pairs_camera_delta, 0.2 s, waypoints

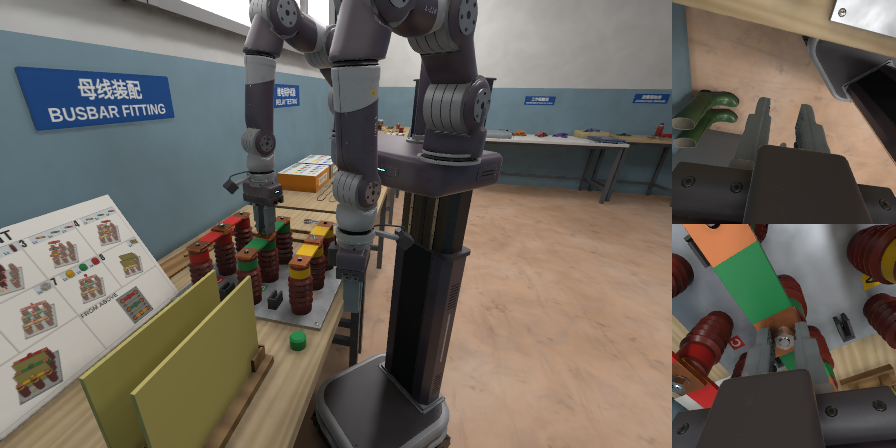R -187 9 831, -1 92 39, 85 21 -48, 22. L 33 147 602, -1 92 38, 22 -37 90, 27. Base. Camera 1351, 1 -92 -39

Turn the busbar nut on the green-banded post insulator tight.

R: position x=+0 y=+1 z=+0 rotation rx=+0.1 ry=-0.4 rz=-0.2 grip=+9 | L: position x=+0 y=+0 z=+0 | base forward=+0 left=+0 turn_left=+0.0
